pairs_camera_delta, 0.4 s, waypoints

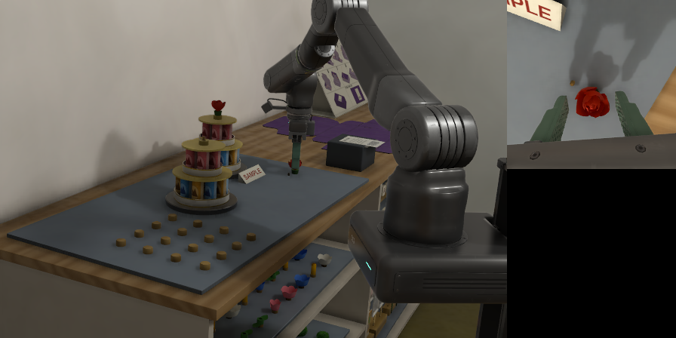R 115 -22 2061, -5 96 28, 6 -27 96, 54. Base. Camera 595, 5 -96 -28

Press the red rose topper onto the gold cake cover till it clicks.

position x=+0 y=+10 z=+3 rotation rx=+0.2 ry=+0.0 rz=+0.1
